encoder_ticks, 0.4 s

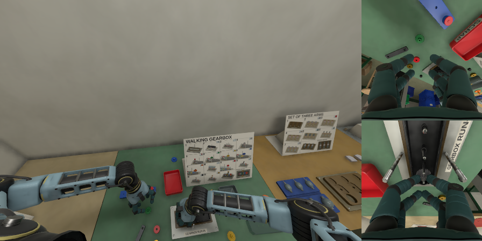R joints 47 21 -101 97 -129 56 66, 272 43 56, -9 29 -95, -95 -32 -1, 8, tips 18 -9 131, 19 16 131, -19 7 130, -19 -7 130. L joints 21 70 -62 128 -118 67 22, 271 211 134, -11 -20 -97, 85 -53 1, 30, tips 19 23 131, 19 -23 131, -19 -23 131, -19 23 131. Torso joints 831. Base. Camera 136 18 780, 74 15 -66, 20 -98 0
2580,2283,901,3157,586,2691,2798,8,18,-9,131,19,16,131,-19,7,130,-19,-7,130,2288,2844,1338,3500,701,2816,2301,30,19,23,131,19,-23,131,-19,-23,131,-19,23,131,831,0,0,2048

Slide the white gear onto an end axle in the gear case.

2569,2277,897,3132,581,2675,2788,0,18,-5,130,19,10,129,-19,3,129,-19,-3,129,2288,2844,1339,3500,701,2816,2301,30,19,23,131,19,-23,131,-19,-23,131,-19,23,131,831,0,0,2048
